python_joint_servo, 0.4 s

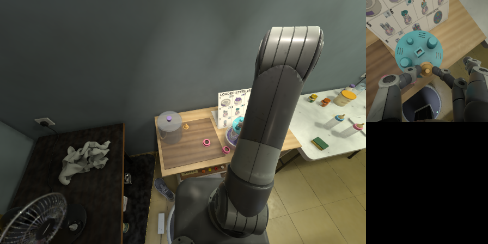R joints 9 35 -21 131 -32 -15 133, 507 -249 251, 38 -24 -90, -45 -89 5, 23, tips 0 -25 176, 30 95 176, 0 22 177, -30 95 176. Torso joints 956. Camera 12 157 1035, 57 1 -82, 1 -100 0
arm.servo_j([0.158, 0.605, -0.359, 2.291, -0.558, -0.264, 2.321])
arm.gripper.move(0.023)
arm.move_thumb(0.000, -0.025, 0.176)
arm.move_index(0.030, 0.095, 0.176)
arm.move_middle(0.000, 0.022, 0.177)
arm.move_ring(-0.030, 0.095, 0.176)
torso.move(0.956)

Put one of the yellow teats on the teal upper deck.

arm.servo_j([0.241, 0.622, -0.301, 2.252, -0.581, -0.251, 2.284])
arm.gripper.move(0.009)
arm.move_thumb(0.000, -0.018, 0.173)
arm.move_middle(0.000, 0.010, 0.173)
